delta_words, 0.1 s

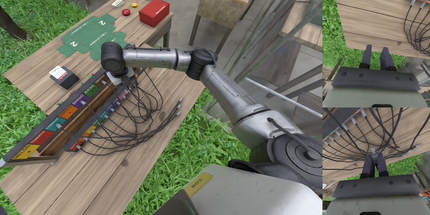R -164 476 298, 0 100 0, 80 0 61, 12. L -466 408 -175, 0 100 0, 57 0 82, 25. Base. Head -35 69. Camera 741, 0 93 36, 100 0 0

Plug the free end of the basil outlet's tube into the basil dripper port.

R left 52 down 4 near 28 ccw 8 close 12 L right 0 B500500500
